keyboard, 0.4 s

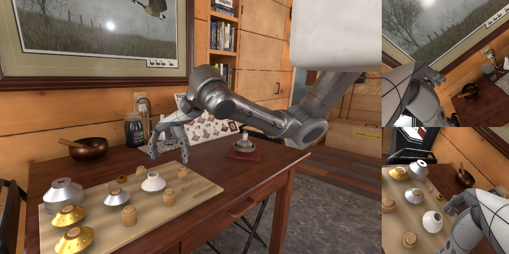R -62 220 500, 1 100 0, -88 1 48, 85, tips 10 0 134, 26 101 135, 7 101 136, -11 43 71. L -289 -251 564, 0 100 0, 62 0 -79, 104, tips 9 10 133, 25 -112 135, 7 -113 135, -11 -113 131. Camera 351, 0 25 97, 100 0 0

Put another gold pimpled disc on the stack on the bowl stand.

R> a67 f8 s72 q6 x1 L> a1
